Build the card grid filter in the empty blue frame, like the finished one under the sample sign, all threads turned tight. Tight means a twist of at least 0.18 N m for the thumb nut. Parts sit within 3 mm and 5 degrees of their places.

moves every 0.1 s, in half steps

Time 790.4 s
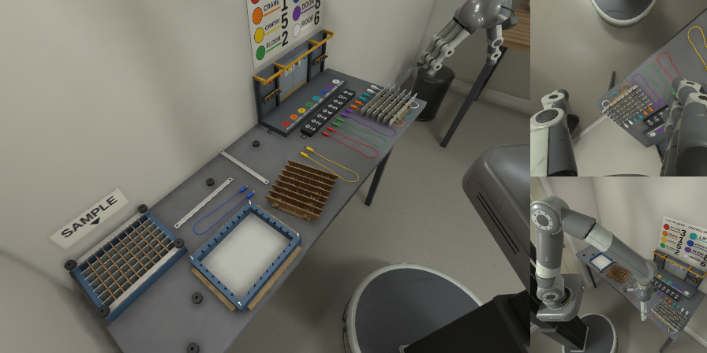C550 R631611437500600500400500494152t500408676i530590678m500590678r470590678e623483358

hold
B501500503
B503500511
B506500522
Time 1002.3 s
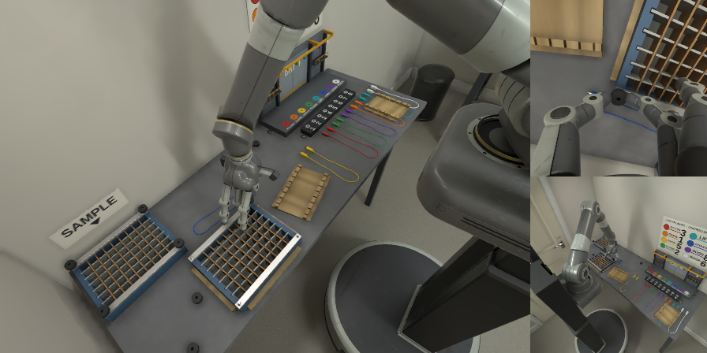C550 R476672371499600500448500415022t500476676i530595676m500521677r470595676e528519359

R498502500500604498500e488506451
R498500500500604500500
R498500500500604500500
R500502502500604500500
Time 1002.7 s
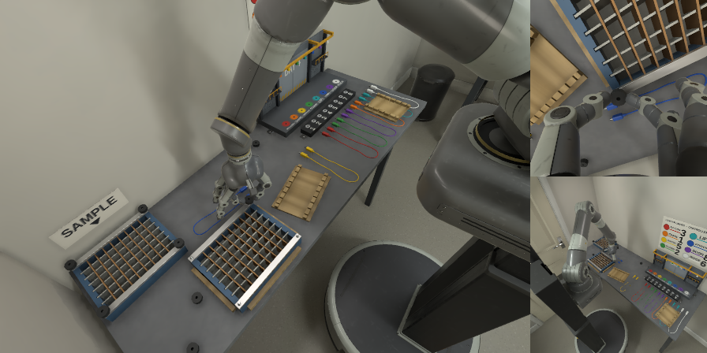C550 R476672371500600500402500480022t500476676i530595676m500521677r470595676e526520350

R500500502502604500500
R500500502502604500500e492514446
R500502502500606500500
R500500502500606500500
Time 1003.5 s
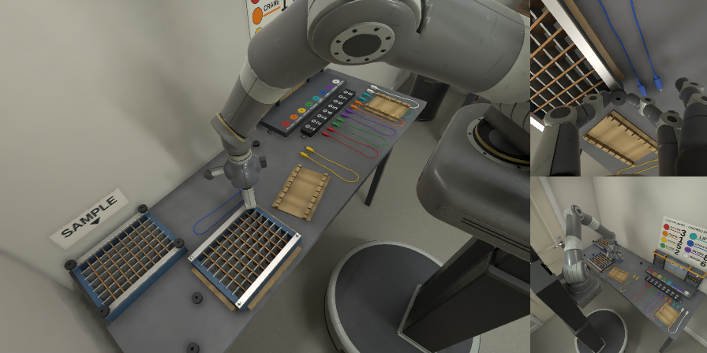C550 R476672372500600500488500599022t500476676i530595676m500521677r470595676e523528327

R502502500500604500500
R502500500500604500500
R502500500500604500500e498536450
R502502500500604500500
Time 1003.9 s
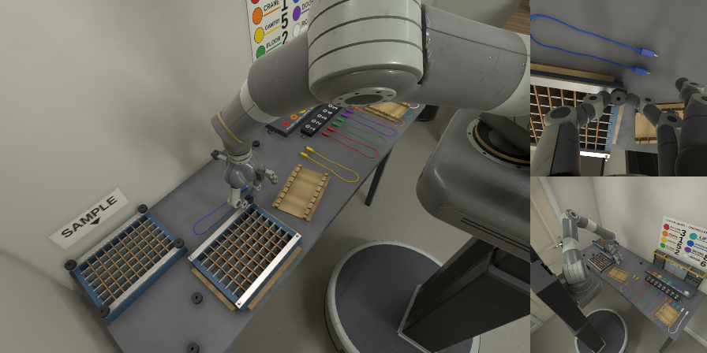C550 R476672372500600500565500576022t500476676i530595676m500521677r470595676e523535317

R502500500502604500500
R502500500500604500500
R502502498500606500500
R500500498500598500500
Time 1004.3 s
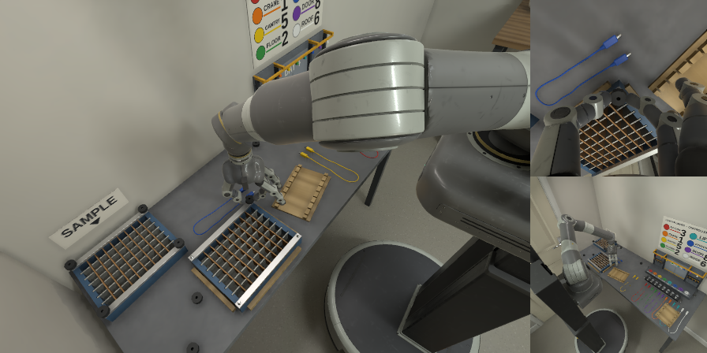C550 R477672372500600500600500504022t500476676i530595676m500521677r470595676e523543308

R500500498500558500500
R500500500500518500500
R500500500
hold
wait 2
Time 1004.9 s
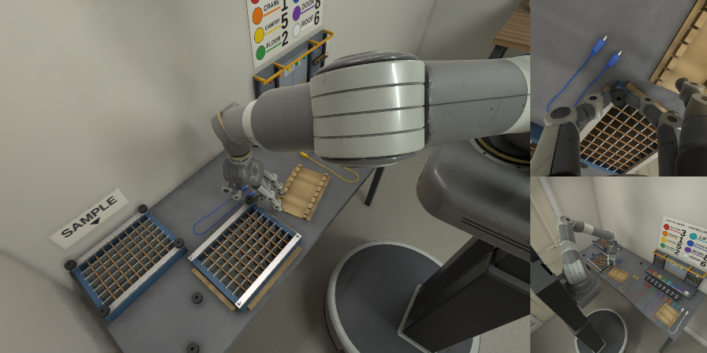C550 R477672372500600500599500488022t500476676i530595676m500521677r470595676e523546305

R502498502500496500500t500508497m500489496e500502498
R502498504500490500500t500501500m500499500e500498500
R502498504500472500500t500498500m500501500e500490506
R502498502500450500500t500497500m500502500
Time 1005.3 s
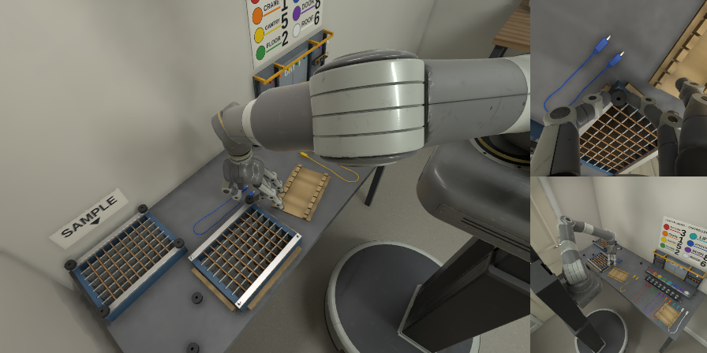C550 R477672372500600500600500499025t500475676i530595676m500523678r470595676e523545306

R502500502500426500500t500497500m500503500
R500498502500404500500m500503500
R500498502500396500500
R500500502500396500500
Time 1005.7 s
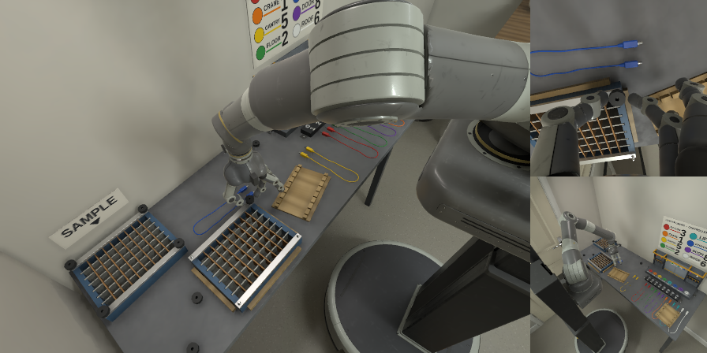C550 R477671372500600500578500563030t500472676i530595676m500525678r470595676e523537314

R500500500500396500500e501468540
R500498500500396500500
R500498500500396500500
R500500502500396498500
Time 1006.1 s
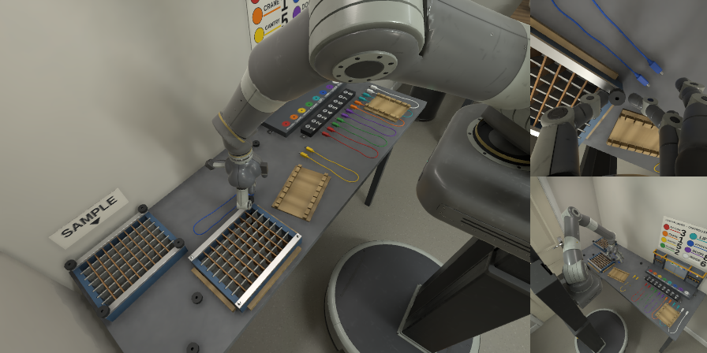C550 R477671372500600501507499600031t500472676i530595676m500526678r470595676e523529324

R498500502500396498500i500509496r500508496
R498498500500396500500i500510495r500510495e504478546
R500498500498396500500
R502500500500396500500t500500499
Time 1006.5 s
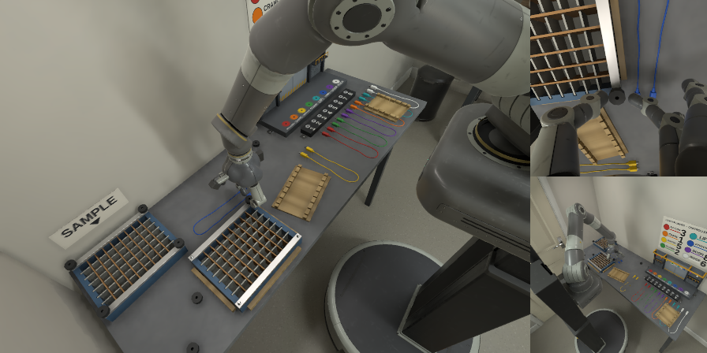C550 R477671372500600500431500573031t500471676i530603672m500526678r470603672e524524335

R500500500500396500500i500509495m500501500r500509495
R500500498500396498500i500511493r500511493
R500498498500396498500t500499500i500514490r500513491
R500500500500396500500i500512491r500509493e507490542
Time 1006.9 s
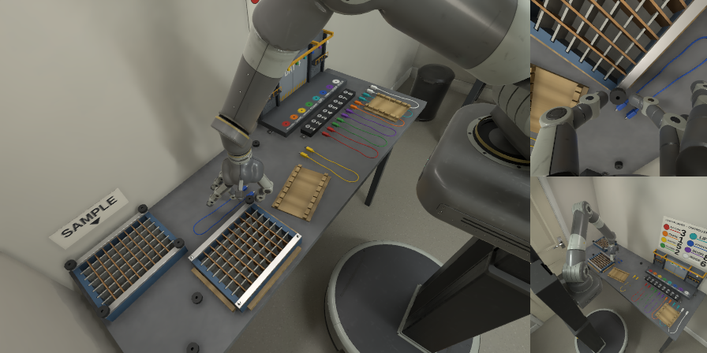C550 R476671372500600501400500499032t500471675i530614665m500526678r470614666e526521346

R502500500500396500500i500509493r500509493
R500500498500396498500i500506495r500505495
R500500500500396498500r500505496
R502500500498398500500r500503497
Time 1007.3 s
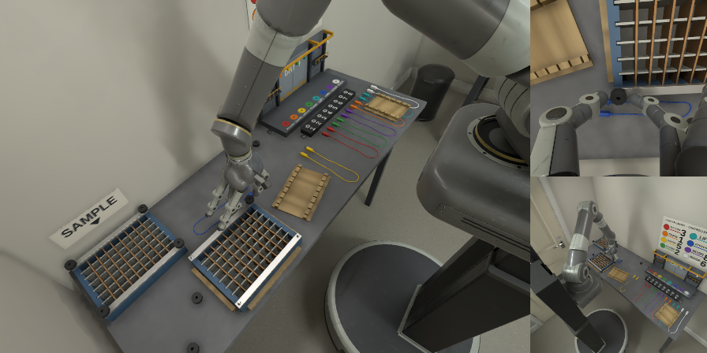C550 R476671372500600501433501425032t500471675i530624658m500527678r470622659e527519355

R502500500498398500500r500502498
R502500500500396500500e509500535
R502500500500396500500
R502500500500398500500
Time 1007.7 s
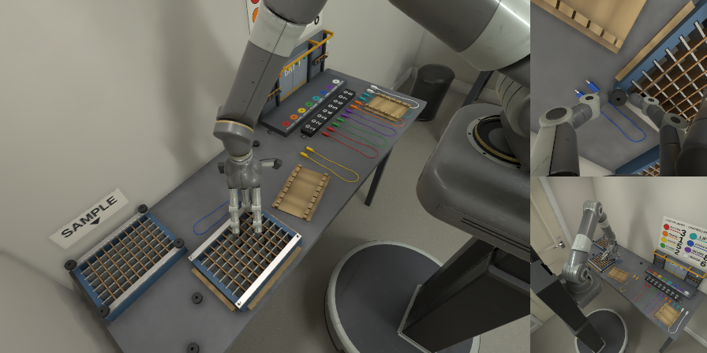C550 R477671372500600500509500400032t500471675i530624657m500527678r470624657e530519365

R502500502500398500500
R502500502500404500500
R500500500500442500500
hold
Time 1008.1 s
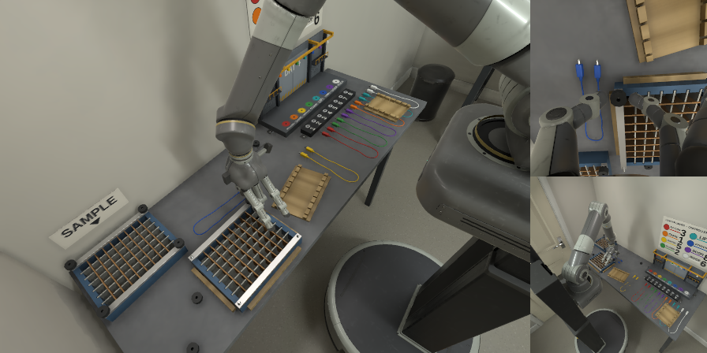C550 R477671372500600500569501427032t500471675i530624657m500527678r470624657e532520373

R500500500500500500500
hold
Rt500503500m500496500
Rt500504500m500495500
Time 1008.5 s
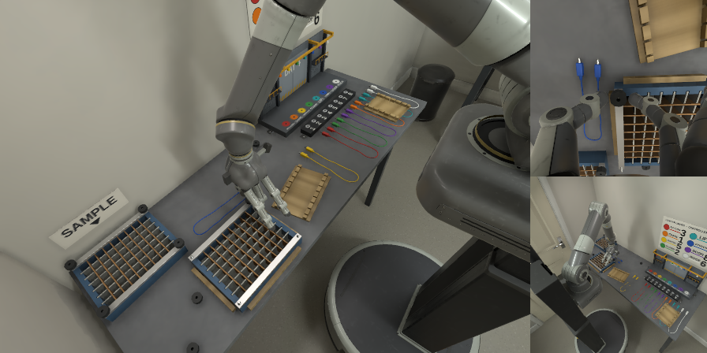C550 R477671372500600500569501427030t500472675i530624657m500525678r470624657e532520373

hold
Rt500504500m500496500
Rt500499500m500499500
Rt500504499i500497502m500491497r500497502
Rt500510496i500493506m500482493r500494505
R500500500t500514495i500493506m500477491r500492506
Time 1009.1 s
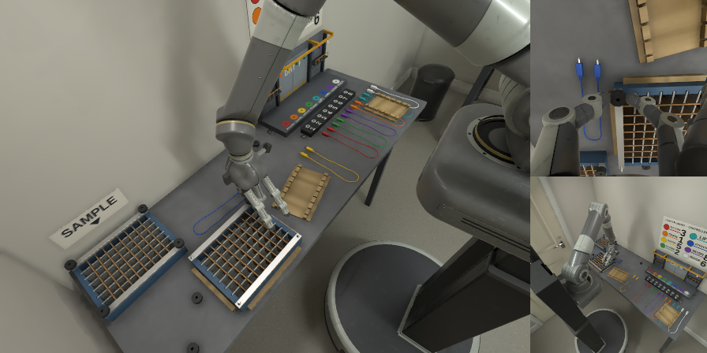C550 R477671372500600500569500427022t500475675i530621659m500521678r470622659e532520373

R500500500500506500500i500492506r500492506
R500498500500544500500t500514495i500492506m500478491r500492506e492498479
R498498500500584500500i500492506r500492505
R498500500500600500500i500492505r500492505
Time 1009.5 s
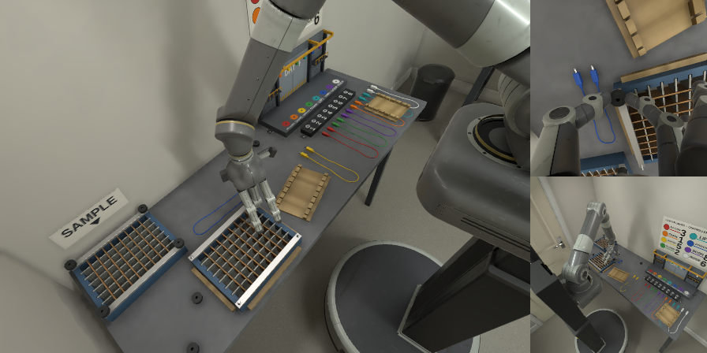C550 R477672372500600500540500409021t500476675i530612667m500520677r470612666e530519368

R498498500500602500500i500492505r500492505
R498498500500600500500i500492505r500493504e491498457
R498500500500600500500i500492505r500494504
R500498502500602500500i500493504r500494504
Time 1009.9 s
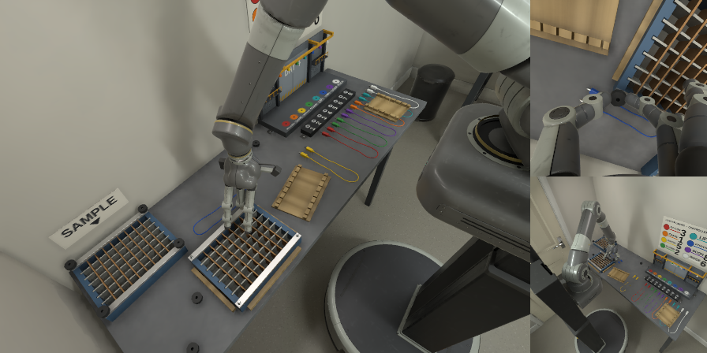C550 R477672371500600500463500407021t500476675i530603673m500520677r470603671e528519359

R500500502500602500500i500496502r500494503
R500500502500600500500r500493504
R500498502500600500500e492504452
R500500504500602500500i500498500
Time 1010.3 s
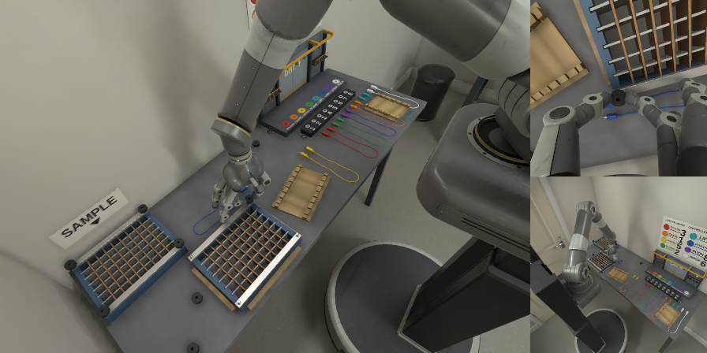C550 R476672372500600500408500462021t500476675i530599675m500520677r470596675e526520350

R502500504502602500500
R502498504502600500500i500498501r500499500
R502500504500602500500i500498501
R504500504500600500500
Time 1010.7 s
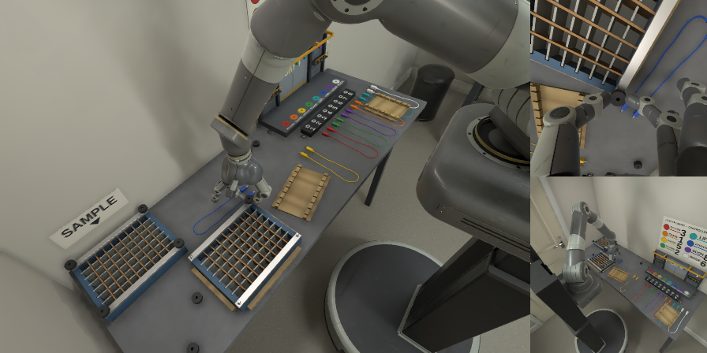C550 R476672372500600500408500540021t500476675i530596676m500520677r470595676e525523340

R504498504500600500500e494516450
R506500504500602500500
R506500504500602500500
R506500504500602500500
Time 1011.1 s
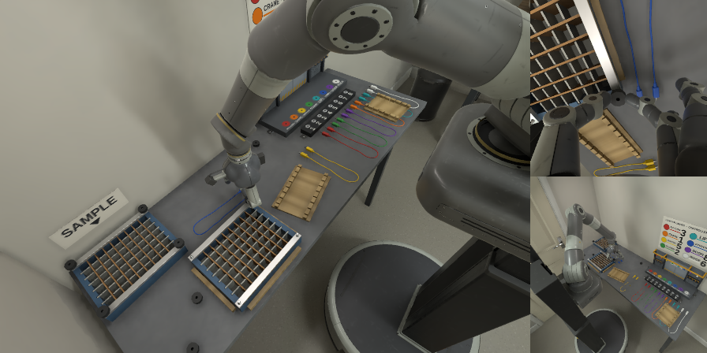C550 R476672372500600500465500594021t500476675i530595676m500520677r470595676e523527330

R506500502502600500500
R506500502502600498500e498532446
R508500501500602498500
R506500502500602500500
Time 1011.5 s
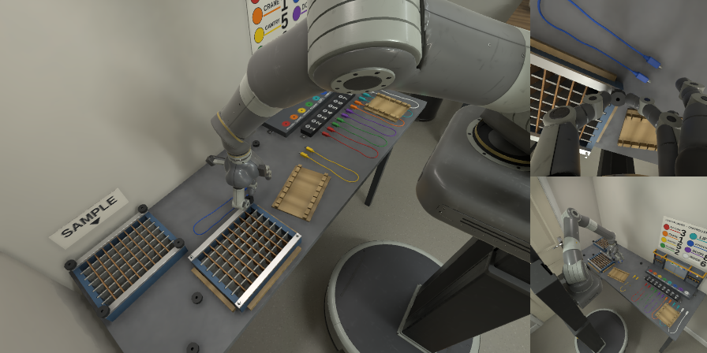C550 R476672372500600500543500590021t500476675i530595676m500520677r470595676e523533319

R506500500500600500500
R506500500500600500500e500538454
R504500500500602500500
R502500500500602500500
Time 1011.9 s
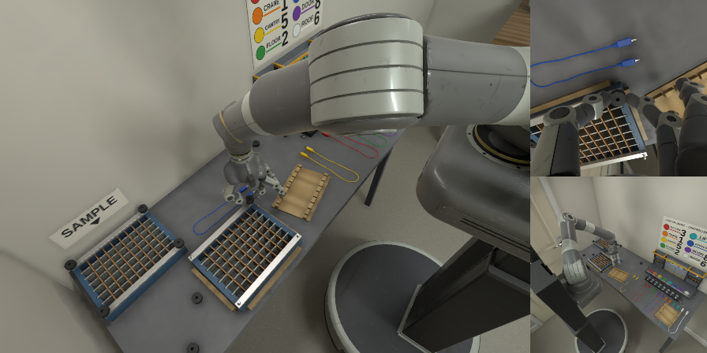C550 R477672372500600500595501532021t500476675i530595676m500520677r470595676e523541310

R502500500500594500500
R502498498500556498500
R500498498500518498500
R500500500500502500500
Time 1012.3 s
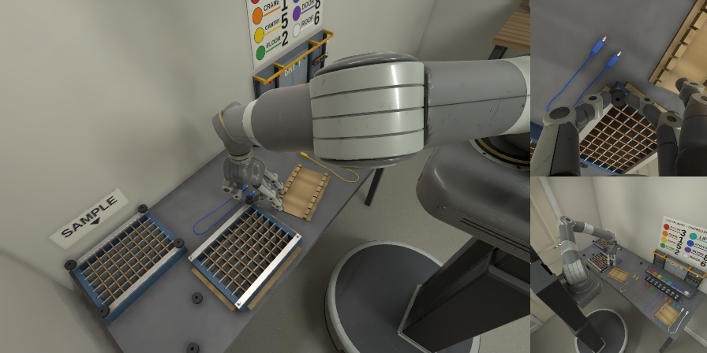C550 R477672372500600500599500487021t500476675i530595676m500520677r470595676e523546305

hold
hold
R502498500500496500500t500510497m500484494
R502498500500488500500t500503499m500494498
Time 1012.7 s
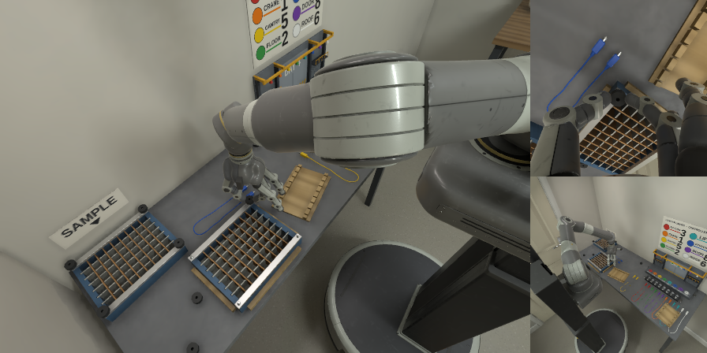C550 R477672372500600500599500489021t500476675i530595676m500520677r470595676e523546305

R500500500500472500500t500499500m500501500
R500500500500450500500t500498500m500502500e499488510
R500498500500424500500t500497500m500503500
R500500500500404500500
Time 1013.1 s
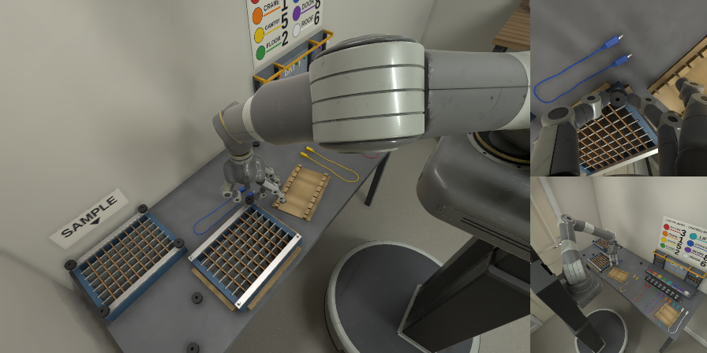C550 R477672372500600500596500527026t500473675i530595676m500523678r470595676e523542308

R500500502500398500500
R500498502500398500500
R500498500500396500500i500508496m500502500r500509496
R500500500500394500500
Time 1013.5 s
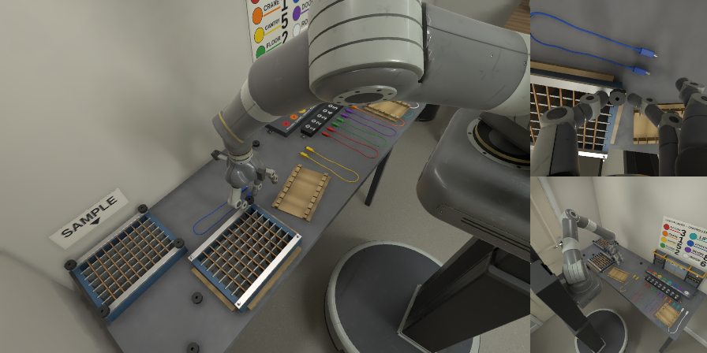C550 R477672372500600500546500589029t500472675i530596676m500524678r470596675e523533318

R500500502500396500500
R498498500500396500500i500511494m500501500r500510494e503474540
R498498500500396500500
R500500500500398500500
